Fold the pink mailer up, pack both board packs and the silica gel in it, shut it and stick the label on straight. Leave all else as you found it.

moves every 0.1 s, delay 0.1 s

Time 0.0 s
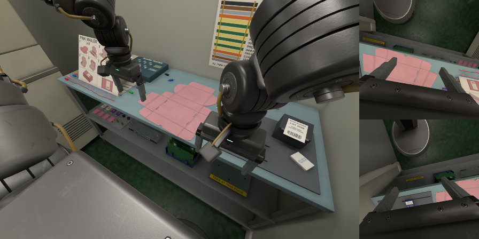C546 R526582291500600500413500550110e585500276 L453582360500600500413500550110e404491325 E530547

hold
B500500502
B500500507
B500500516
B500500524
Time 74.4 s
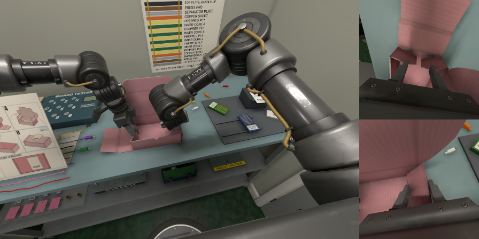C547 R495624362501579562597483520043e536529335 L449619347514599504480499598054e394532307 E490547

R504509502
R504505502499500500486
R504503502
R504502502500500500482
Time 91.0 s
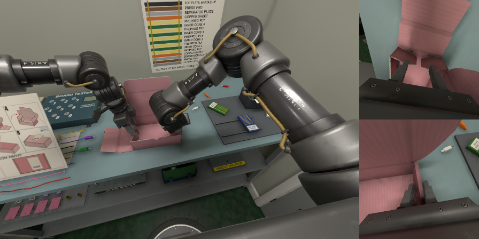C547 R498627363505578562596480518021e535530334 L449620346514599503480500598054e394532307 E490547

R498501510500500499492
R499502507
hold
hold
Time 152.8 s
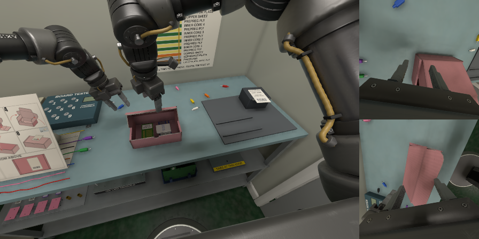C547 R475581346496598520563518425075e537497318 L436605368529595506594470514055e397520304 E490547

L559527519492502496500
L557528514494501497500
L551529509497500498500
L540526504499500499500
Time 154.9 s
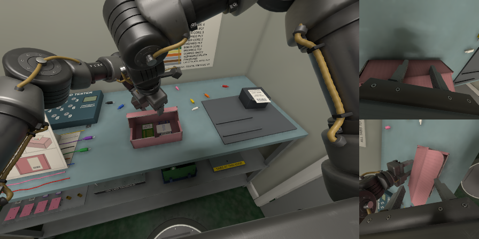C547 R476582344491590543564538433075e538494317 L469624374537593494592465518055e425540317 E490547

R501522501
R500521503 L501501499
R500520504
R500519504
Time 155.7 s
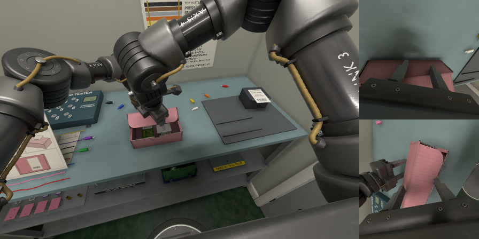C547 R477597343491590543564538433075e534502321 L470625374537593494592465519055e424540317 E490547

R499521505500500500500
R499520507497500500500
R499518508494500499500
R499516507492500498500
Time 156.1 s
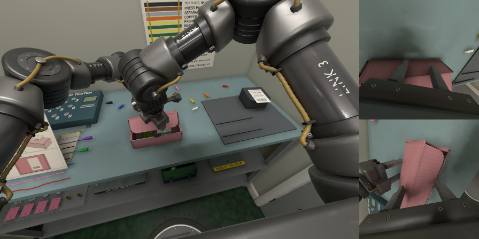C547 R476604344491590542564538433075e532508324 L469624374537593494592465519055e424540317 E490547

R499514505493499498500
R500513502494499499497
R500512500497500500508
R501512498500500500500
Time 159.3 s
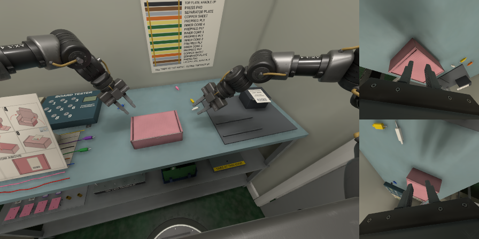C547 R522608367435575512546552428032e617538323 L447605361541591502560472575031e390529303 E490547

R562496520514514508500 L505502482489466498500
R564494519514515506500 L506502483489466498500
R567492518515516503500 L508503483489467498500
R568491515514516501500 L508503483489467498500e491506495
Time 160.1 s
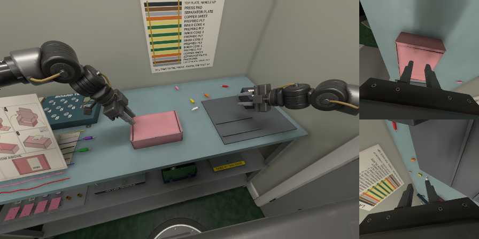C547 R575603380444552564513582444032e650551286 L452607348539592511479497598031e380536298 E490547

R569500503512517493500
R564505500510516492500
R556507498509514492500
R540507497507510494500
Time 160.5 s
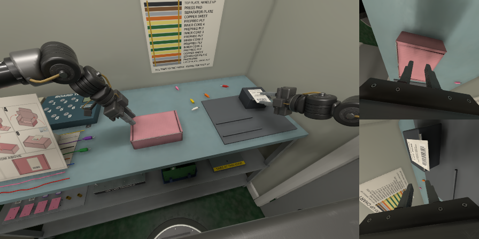C547 R602603382465545582510589456032e655555271 L452607348539591512478497597031e379536298 E490547

R524505498504506497500
R509502500502503499500
hold
hold
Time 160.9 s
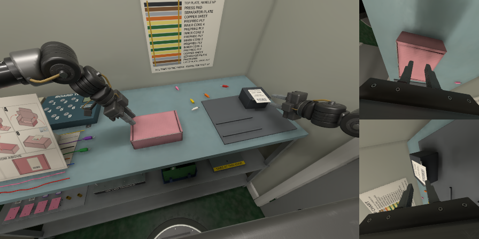C547 R613605381476541588510591461032e656556266 L452607348539591512478497597031e379536298 E490547

R500499500
hold
R499508503
R497523509500499500500
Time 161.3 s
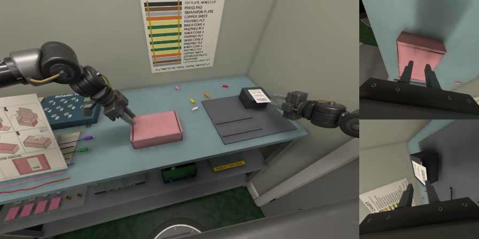C547 R613605381476540588510591461032e656556266 L452607348539591512478497597031e379536298 E490547

R495528515
R495518518
R494506518
R494500517
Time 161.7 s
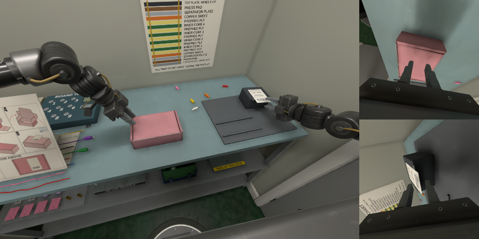C547 R612613387475541588511591461032e654556273 L452607348539591511478497597031e379536298 E490547

R495499513
R498500507
hold
R501500500
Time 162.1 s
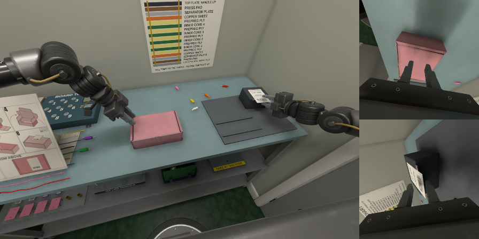C547 R610613391475541588511591461032e653557279 L452607348539591512478497597031e380536298 E490547

R500499499500500500468 L500499499
R500499500
hold
hold
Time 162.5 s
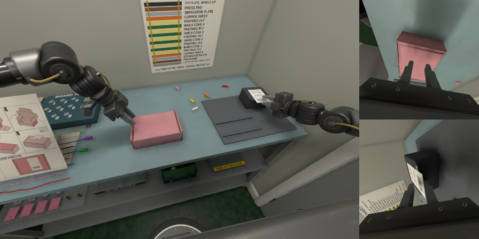C547 R610613391475541588511591461019e653557279 L452607348539591512478497597031e380536298 E490547

hold
hold
hold
hold
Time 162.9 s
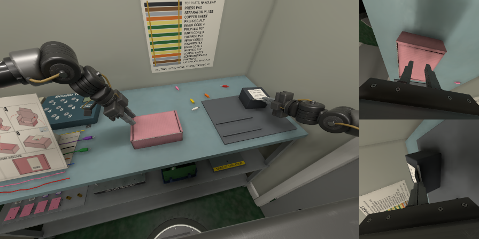C547 R610612392475539589510592462000e653557279 L452607348539591512478497597031e380536298 E490547

R500487498
R500469498
R500452498
R500448498
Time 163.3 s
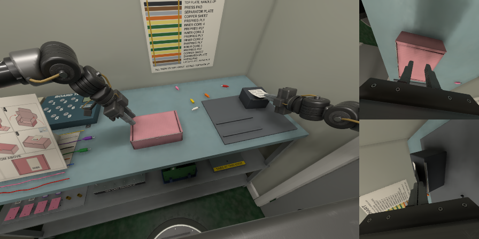C547 R610605391475540588510592461000e653555277 L452607348539591511478497597031e379536298 E490547

R500459500
R500476501
R500491501
hold
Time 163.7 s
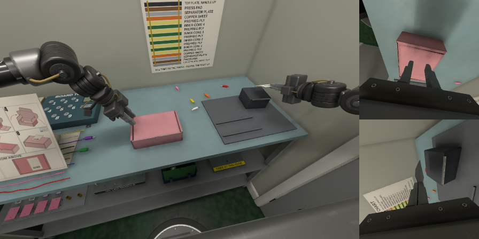C547 R611591391475540588511591461000e655553274 L452607348539591512478497597031e380536298 E490547

hold
hold
R472498501497496504500
R445497502495492508500
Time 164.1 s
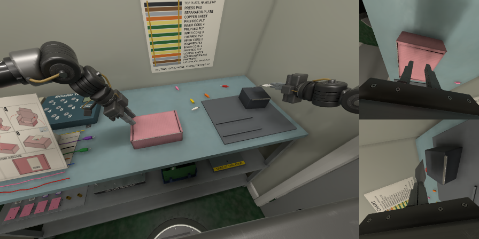C547 R610591391475541588511591461000e654553274 L452606348539591512478497597031e379536298 E490547

R428495502493489511500e488491533 Le500500500
R428496499492489510500
R430494496491490509500
R430496492490491508500
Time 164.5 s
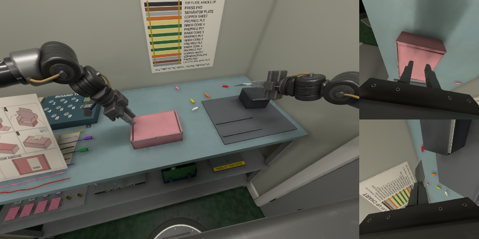C547 R583589391458544579505588453000e651550284 L452607348539591512478497597031e380536298 E490547

R430495490490491507500e479487536
R431496488490491505500
R432496486490492503500
R432497483490492502500
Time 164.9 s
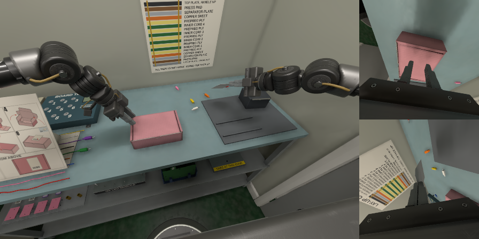C547 R556587387445550567503581442000e643546298 L452606348539591512478497597031e379536298 E490547

R433497481490493500500e464482539
R434498479489494499500e459478539
R435499478489496497500e455476538
R436501476490497496500e448476537
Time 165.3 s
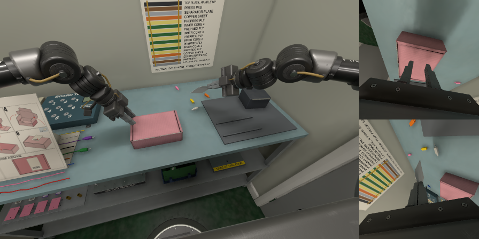C547 R529587380440559554509572431000e629539313 L452606348539591512478497597031e379536298 E490547

R438502474491498494500e443474534
R439502473491499492500e437471531
R440503472492501491500e428471528
R441504471494502490500e420469522
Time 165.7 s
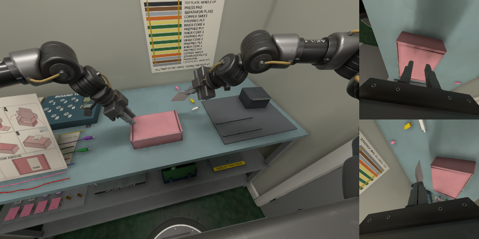C547 R505588370444570544516561423000e607529327 L452606348539591512478497597031e379536298 E490547

R442506471496505488500e411468515
R444508471497507487500e403469506
R449513470500508486500
R457520470502508487500
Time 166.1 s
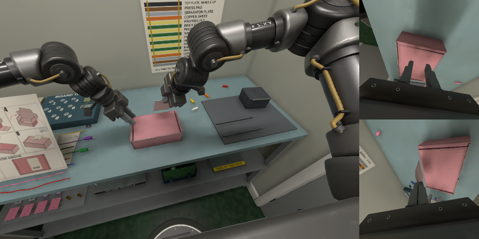C547 R480591357462581544520554418000e563515333 L452607348539591511478497597031e380536298 E490547

R475530472502506492500
R493540475
R505538482
R506532487
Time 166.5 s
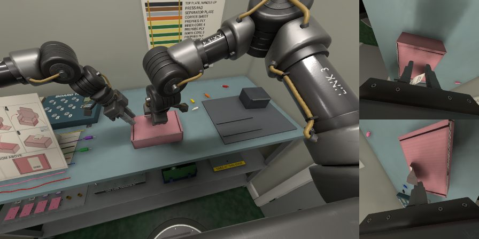C547 R474603348471583548520554418000e547517333 L452606348539591512478497597031e380536299 E490547

R503523492e493513503
R500517495
R499511497
R500506499
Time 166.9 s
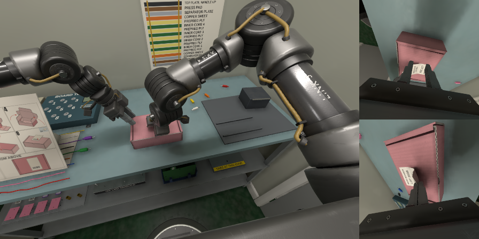C547 R475612345471583548520554418000e543523334 L452606348539591512478497597031e380536298 E490547

hold
hold
R500500500
hold
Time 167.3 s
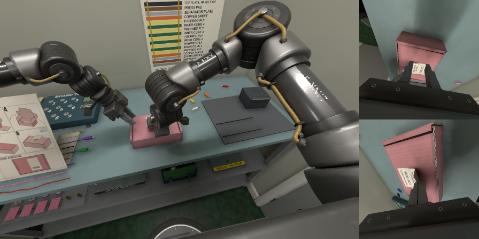C547 R475613345471583547520554418000e543524334 L452606348539591512478497597031e379536298 E490547

hold
R500500500500501500500 L516508514499500503500
R501500501500502500500 L531517527499500505500
R501500502500502500500 L537524531498500505500
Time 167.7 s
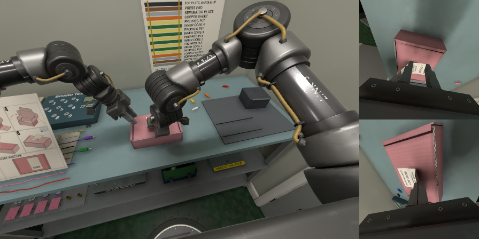C547 R475613345471583548519554418000e543524335 L455608351537592511478497597031e382536300 E490547

L529525525499500504500
L516521514
L505515504
L499508500
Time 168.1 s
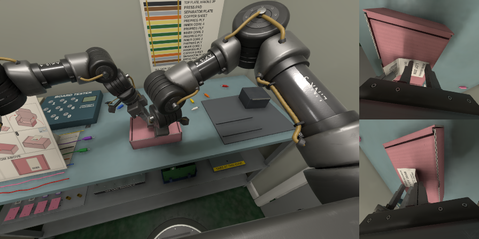C547 R475613345472583548518554418000e542524334 L464617359533594509478498598031e398540309 E490547

R500499499500500500514
hold
R501499499
R501497499
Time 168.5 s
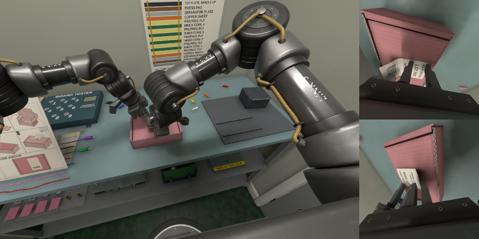C547 R475613345472583548518554418014e542524334 L465617359533594510478497598031e398541310 E490547

R502495497
R506496492 L500504500500500501500
R510496485
R513488478
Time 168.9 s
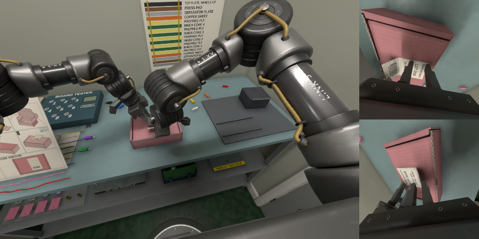C547 R476611343472583548518554418014e542523334 L465618359533594510478497597030e398541310 E490547

R517478477500500500536 L500503500499500501500
R529475488 L500499500499500504500
R544479503e546478499 L502494499498500508500
R553481512 L513494496497500511500
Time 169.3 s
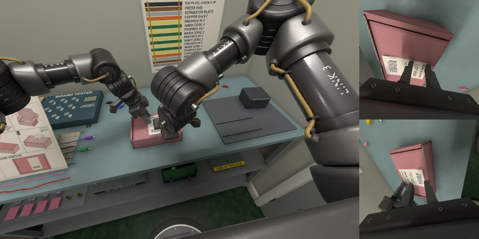C547 R486603337472583548518554418034e546515332 L465617359529595509478497597031e401540311 E490547

R556481513 L525497491497499513500
R556481512 L531500486497499514500
R551482511 L529501486497500513500e551483507
R532488507 L519505491498500508500e537488504
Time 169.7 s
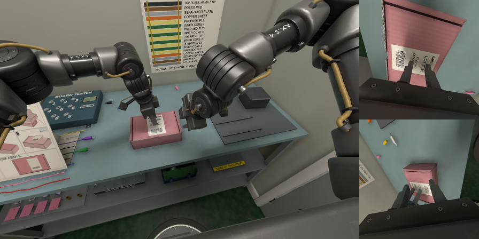C547 R507596341471583548518554418050e571511331 L473616355513599505478497597031e415535314 E490547

L508508497e518493501
L499509499
L496506500
hold
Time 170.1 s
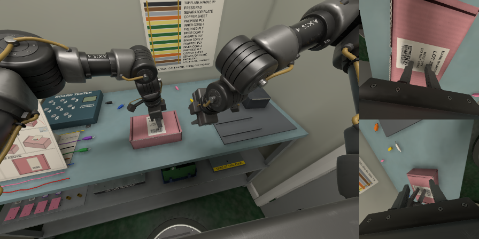C547 R512594343472583548518554418050e583510329 L477618354508600505478497597030e425532315 E490547

hold
L499499500
L499494500
L500492500
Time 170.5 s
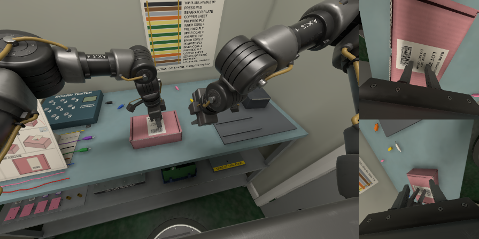C547 R512594343472583548518554418050e582510329 L477618354508600505478497597031e424532315 E490547

L500494499500500500540
L500499499500500500540
R501500500 L500502500500500500540
L500505500500500500540
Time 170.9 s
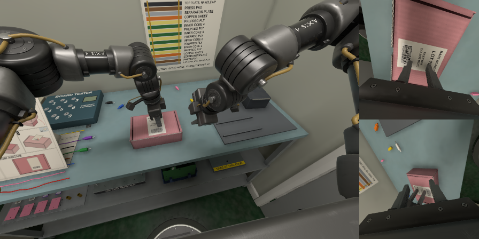C547 R512594343472583548518554418050e583510329 L477616354508600505478497597043e424530315 E490547

L500507500500500500528
L500507500
L500506500
hold
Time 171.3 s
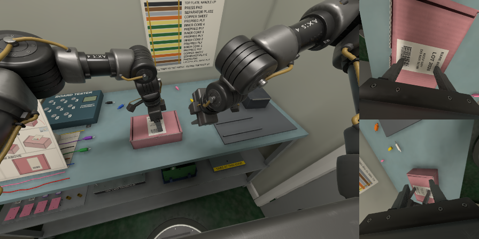C547 R512594343472583548518554418050e583510329 L477618354508600505478497597078e424532316 E490547

L500503500
L500499500
L497494499
L482492496
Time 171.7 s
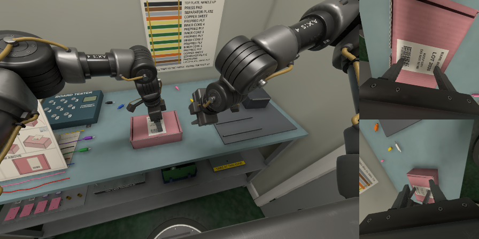C547 R512594343472583548518554418050e583510329 L477618354508600505478497597078e424532315 E490547

L468494493
L472502493
L487508497
L498509499
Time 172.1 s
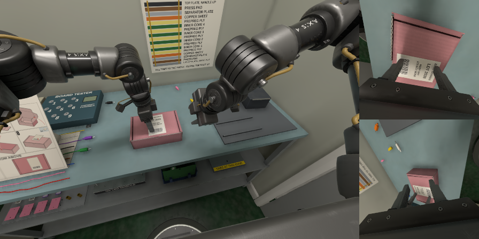C547 R513594343472583548518554418050e583510329 L468617352508600505478497597078e416531314 E490547

L502506500
L502504500
L501503500
L501498500
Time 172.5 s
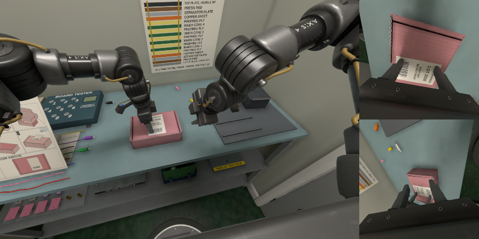C547 R512594343472583548518554418050e583510329 L467618352507600505477497597078e415532314 E490547

L499490500
L493473496501500494500
L483459491502500489500e452480480
L465458484503501486500e432483470
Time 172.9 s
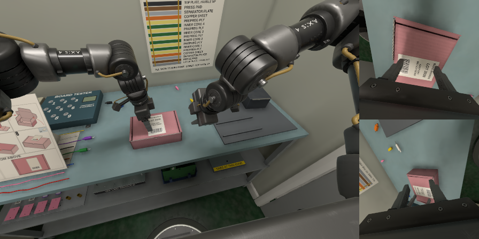C547 R512594343472583548518554418050e582510328 L466612350512599506477497597078e411530312 E490547

L452465480503501486500e424491462
L449474479503500487500e427499458
L456478482502500488500
L469484487501500492500
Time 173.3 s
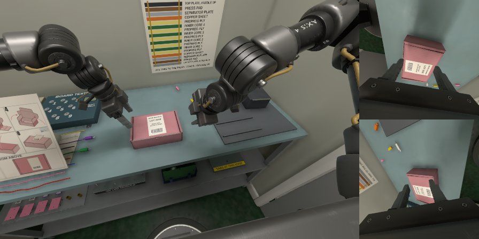C547 R513594343472583548518554418050e583510329 L449599343530595510477497597078e385526299 E490547

L483490492500501495500
L493496497
hold
L500500500
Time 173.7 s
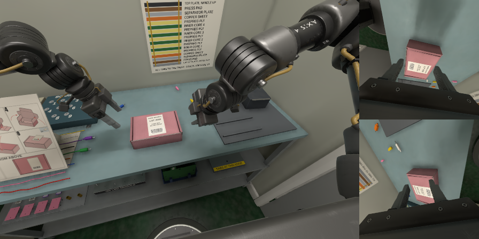C547 R512594343472583548518554418050e583510329 L442596341536593510478498598078e373527290 E490547

hold
hold
hold
hold
hold
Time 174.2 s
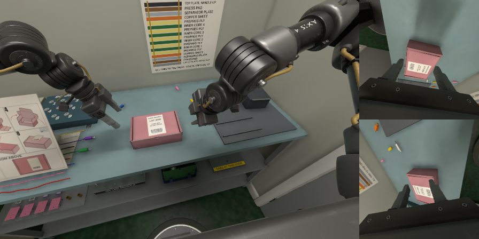C547 R512594343472583548518554418050e583510329 L442596340536593510478498598078e373527290 E490547

hold
hold
hold
hold
